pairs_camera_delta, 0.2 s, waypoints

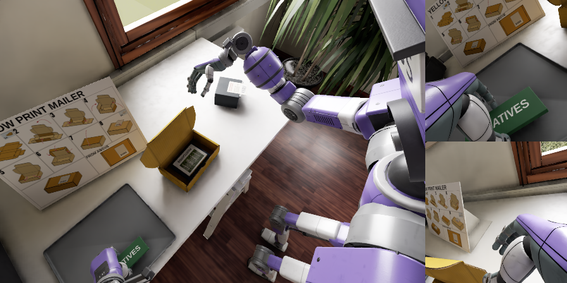R -57 -185 731, -33 93 15, -81 -36 46, 42, tips 15 19 124, 21 75 125, 4 75 125, -13 75 121. L -265 355 583, -3 52 85, 73 59 -34, 29, tips 15 -15 124, 16 -75 125, 6 -45 63, -10 -42 56. Base. Camera 1464, 3 -52 -85

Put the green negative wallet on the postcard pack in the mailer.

R: position x=+0 y=+0 z=+0 grip=+1 thumb thumb_x=+0 thumb_y=+0 thumb_z=+0 index index_x=+0 index_y=+0 index_z=+0 | L: position x=+12 y=-39 z=-24 rotation rx=+0.0 ry=-0.5 rz=-0.9 grip=-15 thumb thumb_x=+2 thumb_y=-22 thumb_z=-4 index index_x=+2 index_y=+21 index_z=-5 middle middle_x=+0 middle_y=+0 middle_z=+0 ring ring_x=+0 ring_y=+1 ring_z=+0 | base forward=+0 left=+0 turn_left=+0.0
